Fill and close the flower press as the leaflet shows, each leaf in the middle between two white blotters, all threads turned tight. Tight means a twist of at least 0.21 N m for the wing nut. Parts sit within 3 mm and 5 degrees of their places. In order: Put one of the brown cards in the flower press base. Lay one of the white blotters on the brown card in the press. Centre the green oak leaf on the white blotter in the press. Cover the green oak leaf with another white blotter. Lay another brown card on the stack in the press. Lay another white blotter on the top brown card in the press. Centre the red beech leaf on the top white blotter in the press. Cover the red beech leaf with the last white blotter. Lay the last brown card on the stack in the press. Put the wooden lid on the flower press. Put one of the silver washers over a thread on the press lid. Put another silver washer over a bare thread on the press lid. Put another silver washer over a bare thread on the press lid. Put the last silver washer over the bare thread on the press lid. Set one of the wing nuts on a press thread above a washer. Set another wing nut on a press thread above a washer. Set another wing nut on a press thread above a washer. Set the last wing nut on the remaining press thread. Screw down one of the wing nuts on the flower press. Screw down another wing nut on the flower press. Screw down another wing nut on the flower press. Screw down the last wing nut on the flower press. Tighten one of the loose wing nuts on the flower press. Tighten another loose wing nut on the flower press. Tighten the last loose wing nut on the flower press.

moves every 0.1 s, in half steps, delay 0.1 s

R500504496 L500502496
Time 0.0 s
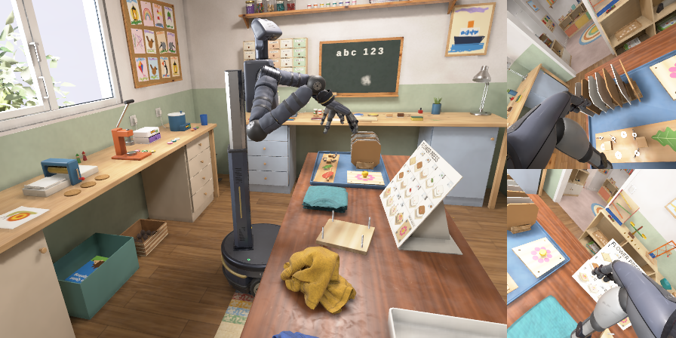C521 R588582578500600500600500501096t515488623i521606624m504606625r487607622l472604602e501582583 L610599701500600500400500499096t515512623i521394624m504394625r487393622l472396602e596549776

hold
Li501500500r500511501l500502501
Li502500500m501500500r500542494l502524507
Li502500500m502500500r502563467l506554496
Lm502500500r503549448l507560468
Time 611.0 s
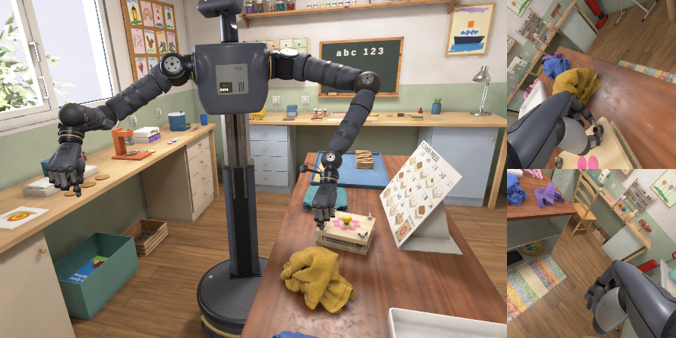C521 R375586451499600500506500400000t521544580i517548625m506543574r490540566l478539560e356554551 L553641489511599491562500579008t516470625i515438626m506456574r490460566l479461560e603534545

L504502500494610497500t498498499
L506502501496610500500t498497499e482502474
L504502498502610500500
L504502496504602500500t497498499i500500499e459516452
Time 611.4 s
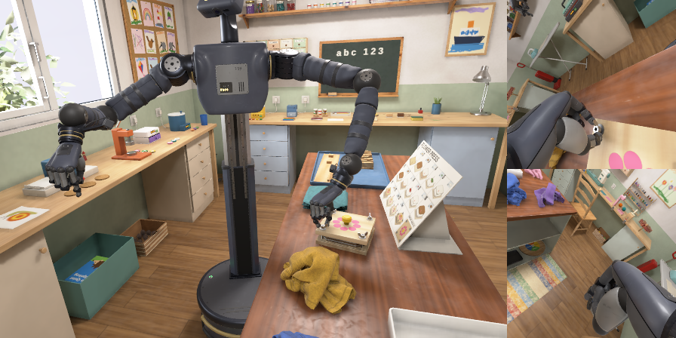C521 R375586451499600500506500400000t521544580i517548625m506543574r490540566l478539560e356554551 L553641489502598481600500509007t516469625i515438626m506456574r490460566l479461560e601532541

L502502496504564500500t498498499i500501499
L500502496502516500500t498500499i500499499
L496498498498456500500t498501500
L496494498496408500500t498502500i500498500
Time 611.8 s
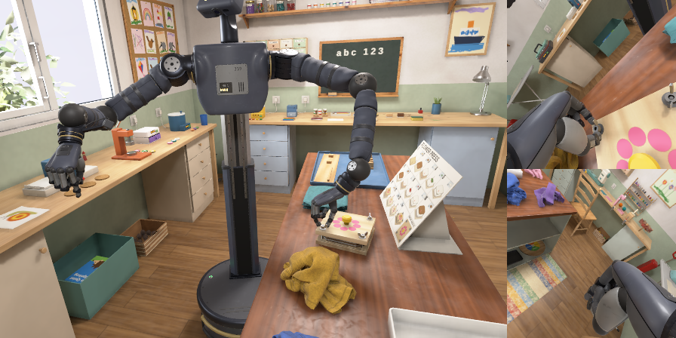C521 R374587450500600500506500400000t521544580i517548625m506543574r490540566l478539560e356554551 L553641489496598483597500476006t515468624i515438625m506456574r490460566l479461560e595534535

L496488498498386500500
L496482498502384502500t500501500
L496480496506384505500t501501500
L499482494507384509500t502499500i500501500e511494515
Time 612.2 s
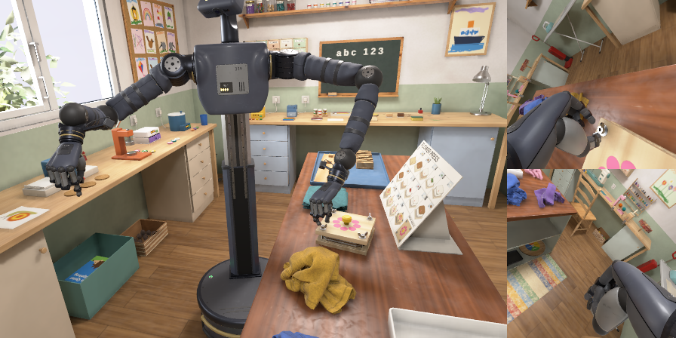C521 R375586451499600500506500400000t521544580i517548625m506543574r490540566l478539560e356554551 L553637489510599487578500562009t514470624i516436625m506456574r490460566l479461560e603527542

L502492496507384511500t502496500i500502500l500500499e511526527
L508500501509384515500t501499500i500501500l500500499e504542522
L508504501504386518500t500496499i500503499m500500499e495542510
L506504499500386520500t501490497i501509497m500500497r500500497l500499498e488542501
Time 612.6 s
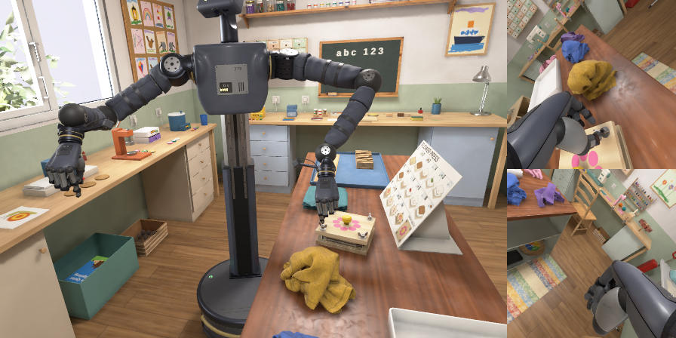C521 R375587451499600500506500400000t521544580i517548625m506543574r490540566l478539560e356554551 L553635489506600499515500599006t515468624i516438625m506456574r490460566l479461559e604532546

L504504500496386520500t500499500i499500500m499500500r500500499l500500501
L502504500492386519500t500497500i500502500m500500499r500500499l501500500e473548487
L502504502488386515500t500495499i501505499m500500497r500500497l501500498
L500504504487386511500t499505501i499497501m500500501r500500502l500500501e455552471
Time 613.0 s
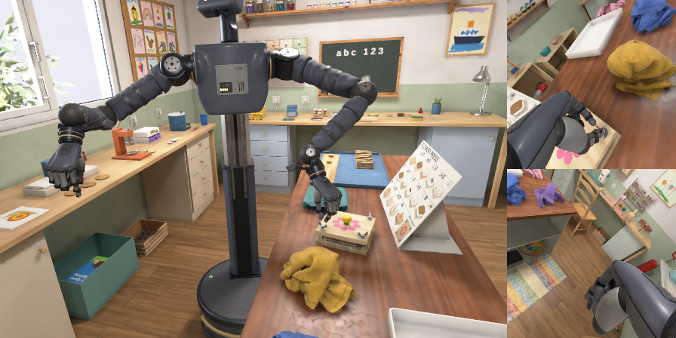C521 R374587450499600500506500400000t521544580i517548625m506543574r490540566l478539560e356554551 L554635489492600494436499577000t515463623i516442624m506456572r490460564l479461559e600542545

L500506504487384507500i499494502r500500502
L498508502490392503500m500500502l500500502e441550466
L496526502496432500500t500503501m500500501r500500501
L498542498500482498500
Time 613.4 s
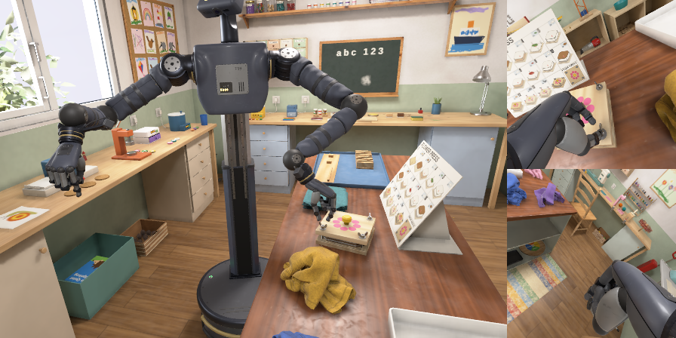C521 R375587451499600500506500400000t521544580i517548625m506543574r490540566l478539560e356554551 L554636489498598481400500509006t514468624i515438625m506456574r490460566l478461560e590553540

L502536498504542498500
L504514496506590499500e544462520
L504502496510612497500e556442522
L501502494513616493500
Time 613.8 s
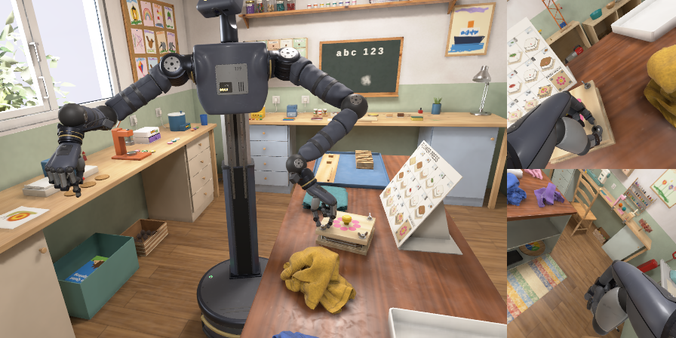C521 R375587451500600500506500400000t521544580i517548625m506543574r490540566l478539560e356553551 L554641489494599487411500546008t515469625i515437626m506456574r490460566l479461560e591553541

L499502494511616487500e542446518
L496500496510616483500
L496500498506616480500t499499499e525450509
L496502500502616480500i500501500
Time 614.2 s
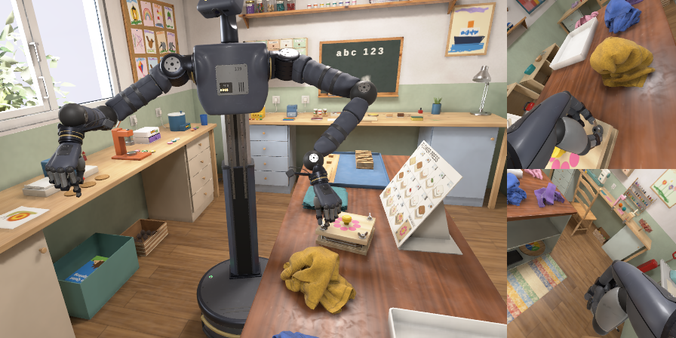C521 R375587450500600500506500400000t521544580i517548625m506543574r490540566l478539560e356554551 L553641489499600500475500597008t516470625i515437626m506456574r490460566l479461560e599542544

L496502500498616482500t498498499e511454493
L498502502494616483500
L498502502491616487500i500501499
L502502502491616491500
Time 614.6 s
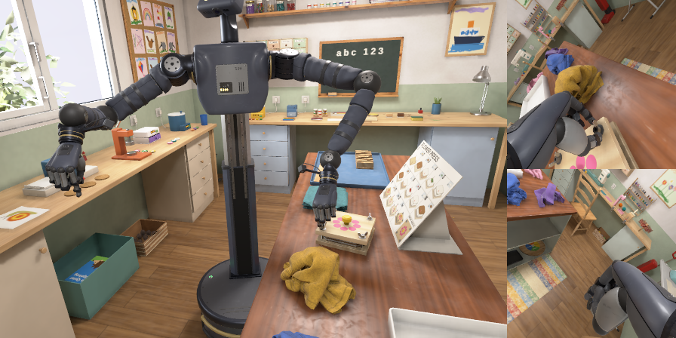C521 R375587451499600500506500400000t521544580i517548625m506543574r490540566l478539560e356554551 L553641489511599492556500583008t516469624i515438626m506456574r490460566l479461560e602533543

L504502502494616495500
L506502501496618498500
L506502499500618500500t500495499i501505499m500500499r500500499l500500499
L504502498504610500500t500491498i501509498m500500497r500500497l501500497
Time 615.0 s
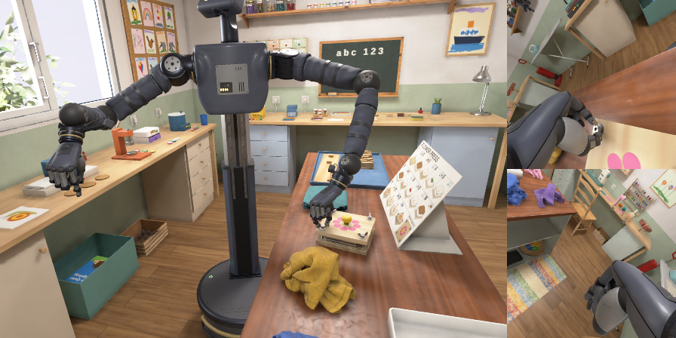C521 R375586451499600500506500400000t521544580i517548625m506543574r490540566l478539560e356554551 L553641489501598481600499501006t516468624i515438625m506456574r490460566l479461560e599534540

L502500496504570500500
Li501506498m500500497r500500497l501499497
Lt499497499i500502499m500500497r500500497
L500502500t498499500i500501500m500500497r500500497l500500498
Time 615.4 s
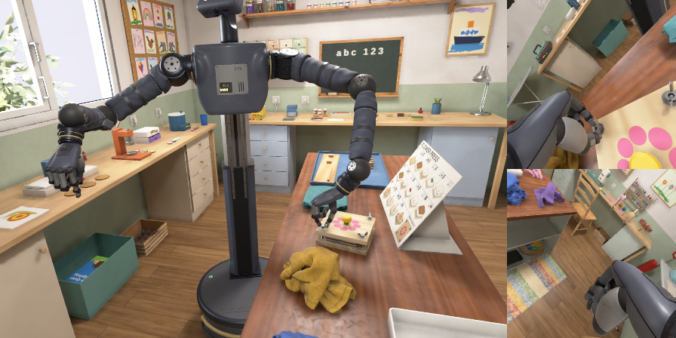C521 R374587450499600500506500400000t521544580i517548625m506543574r490540566l478539560e356554551 L553641489495599483596500471002t517466624i516442624m506456571r490460562l479460556e595535535

L500502500500494500500t499499500i500501500l500500499
L498500500498454500500i500501500m500500501r500500501
L496496500496412500500t501500500i500500499m500500502l500500501
L496486500498392500500t500501500i500498500
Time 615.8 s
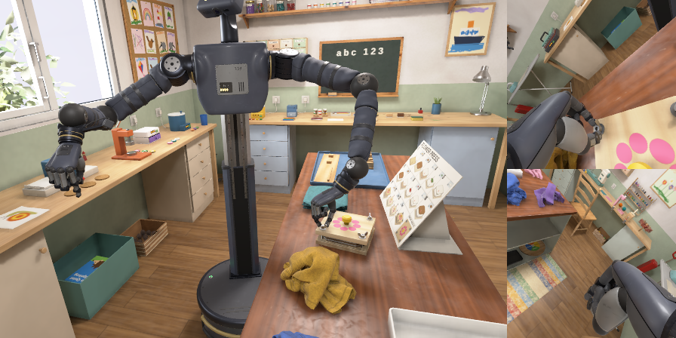C521 R375587450499600500506500400000t521544580i517548625m506543574r490540566l478539560e356554551 L553641489500598482600499493003t516467624i516442625m506456569r490460561l479460555e597535537

L496480500502388502500
L498478496504386504500t499502500i499497501m500500502r500500502l500500502
L501482494505388507500t499501500i499499501e504480500
L503492494507388511500i500499500m500500502r500500502l500501502e510518521
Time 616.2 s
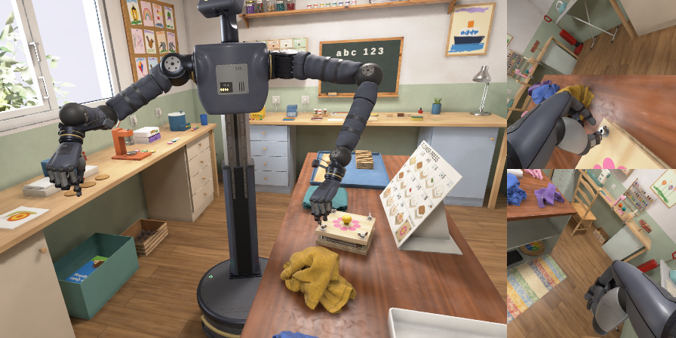C521 R375586451499600500506500400000t521544580i517548625m506543574r490540566l478539560e356554551 L553636489510599489573500569006t516468624i516439625m506456572r490460563l478460557e602527542

L506502499509388515500i500499500m500500502r500500502l500500502e509544529
L508504501506390517500
L508502501502390518500l501500501
L506504501496390520500r500500501e482544496
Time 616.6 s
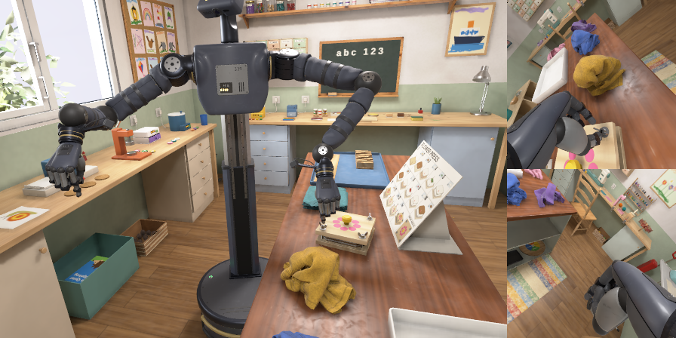C521 R375586451499600500506500400000t521544580i517548625m506543574r490540566l478539560e356554551 L553635489503600500499500600006t516468624i516438625m506456574r490460565l478460559e603534546

L502504500492390517500
L500504500488390515500e468544479
L502504502487388513500t499500500
L502504502487388507500
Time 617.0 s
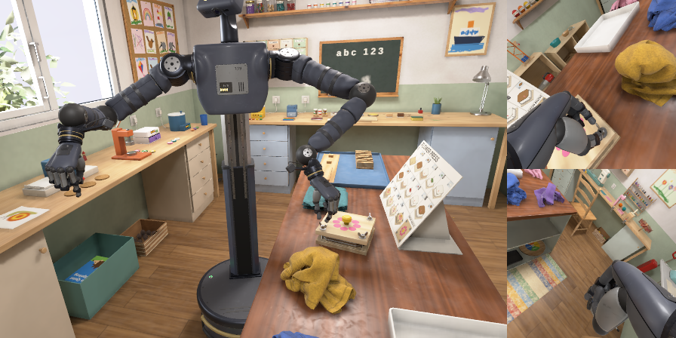C521 R374587451499600500506500400000t521544580i517548625m506543574r490540566l478539560e356554551 L554635489492599489420500560006t516468624i516438625m506456574r490460566l479461559e597546543

L500508502492396503500e447550469
L498526500494434501500e456536476
L498542498498482500500
L500534498504542498500
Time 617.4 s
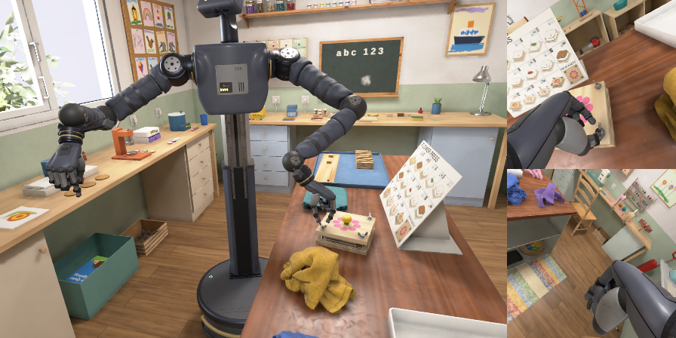C521 R374587450500600500506500400000t521544580i517548625m506543574r490540566l478539560e356554551 L554638489497598482401500515006t515468624i516438625m506456574r490460566l479461559e589553539

L502516496508588497500e540464518
L505504494511608495500e550444519
L501502494513612491500
L499502494512612485500
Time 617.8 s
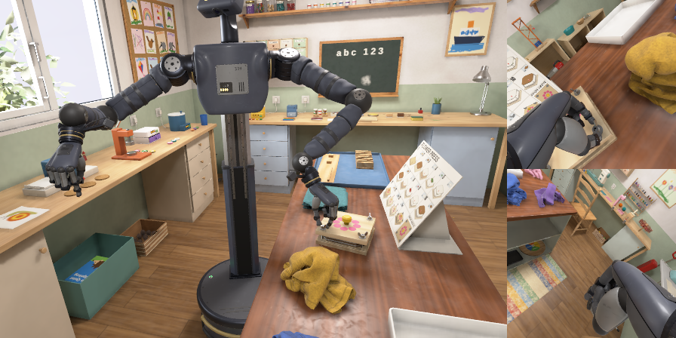C521 R375586451499600500506500400000t521544580i517548625m506543574r490540566l478539560e356554551 L554641489493599492428500569008t516469624i515437625m506456574r490460566l479461559e594548542

L496502496508612483500e529450511
L496502498504612480500
L496502500502612480500
L496502502498610482500e509456491
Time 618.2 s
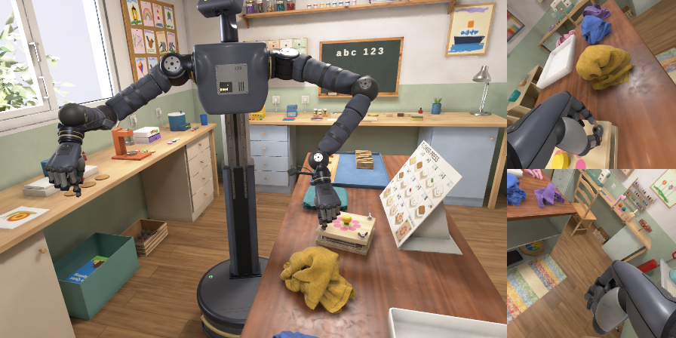C521 R375587451499600500506500400000t521544580i517548625m506543574r490540566l478539560e356553551 L553641489504600500502500600008t516469624i515437625m506456574r490460566l479461559e600539544

L498502502493610485500t499499500i500501500
L500502502493612489500
L502502502493612491500
L504502502494612495500
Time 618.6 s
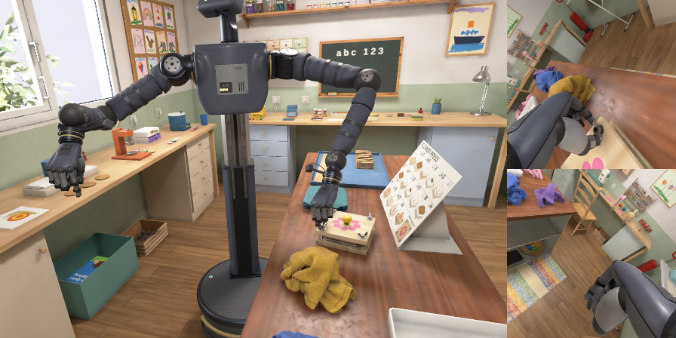C521 R375587451500600500506500400000t521544580i517548625m506543574r490540566l478539560e356554551 L553641489511599488575500566008t516470625i515437625m506456574r490460566l479461559e602532543

L504502500496612500500t498498499e491518493
L504504498502612502500
L504504496504604500500t497498499i500502500
L502502496504566500500
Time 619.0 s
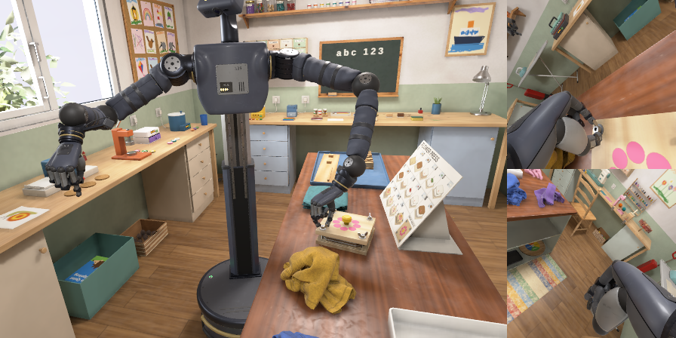C521 R375586451499600500506500400000t521544580i517548625m506543574r490540566l478539560e356553551 L553641489499598482599499489007t516469624i515437626m506456574r490460566l479461559e600534540

L500500496502516500500t497500500i500501500
L496498498498456500500t498501500i500499500
L496494498496408500500
L496488498498386502500t498501500
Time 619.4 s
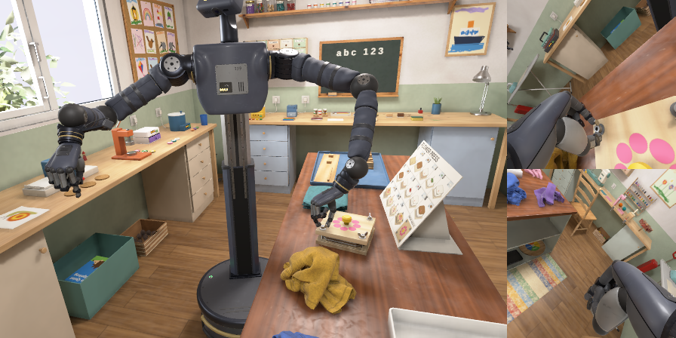C521 R374587450500600500506500400000t521544580i517548625m506543574r490540566l478539560e356553551 L553641489500598482600499493008t515469624i515437626m506456574r490460566l479461559e598535538

L496482498502382504500t500501500i500499500
L496480496505382507500t501501500
L499482492507384507500t501499500i500501500e504478498
L503492494509386511500e511528527
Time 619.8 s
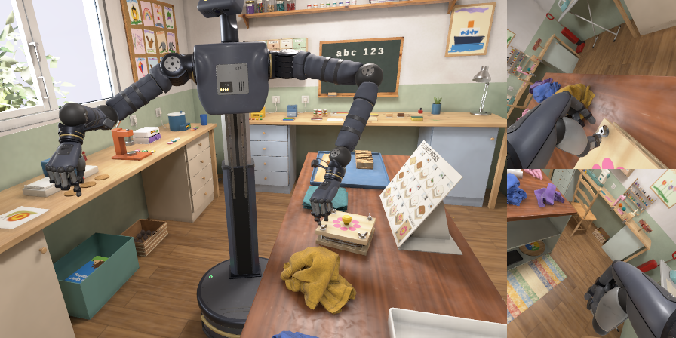C521 R375587451499600500506500400000t521544580i517548625m506543574r490540566l478539560e356553551 L553636488510599489571501571009t514470624i515437626m506456574r490460566l479461559e602527542

L508502503509386515500
L510504503504386518500
L508502501500386520500e488544503
L504504498496386520500e479544490
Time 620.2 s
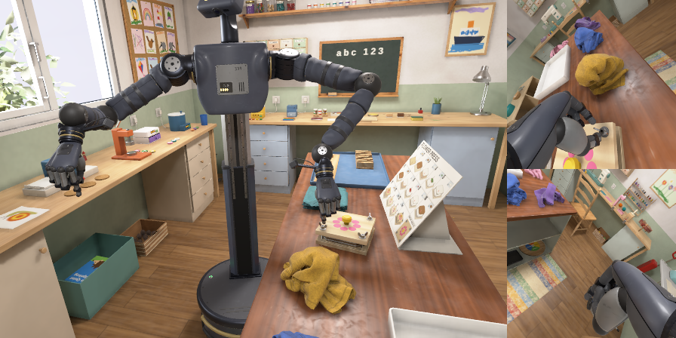C521 R375586451499600500506500400000t521544580i517548625m506543574r490540566l478539560e356554551 L554636489502600500494500600007t514469624i515438626m506456574r490460566l479461559e604535547

L500504498492384517500
L500504502488384515500e464550478
L500504504487384511500
L500504502487384507500e447554469
